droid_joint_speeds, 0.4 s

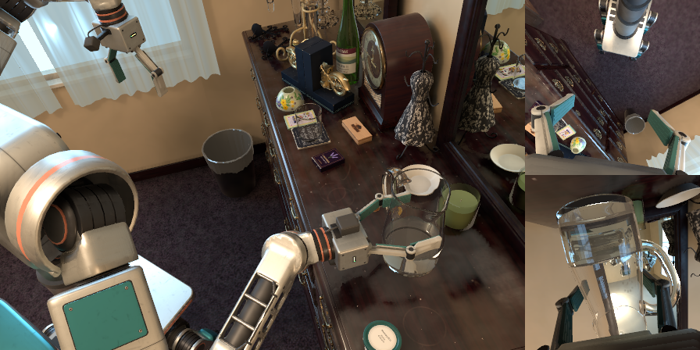R joints -34 38 36 128 143 53 -128, 441 -725 1038, 74 -67 -1, 67 74 -1, 107. L joints 118 9 -85 94 -104 120 -133, 419 -18 1168, 0 0 -100, 0 100 0, 144. Torso joints 295. Camera -95 -849 1705, 52 49 -70, 57 -81 -15

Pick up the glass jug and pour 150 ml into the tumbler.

[0.56, -0.07, -0.71, 0.23, -0.53, 0.67, -0.42, 0.32, 0.00, 0.00, 0.00, 0.00, 0.00, 0.00, 0.00, 0.00, 0.001]
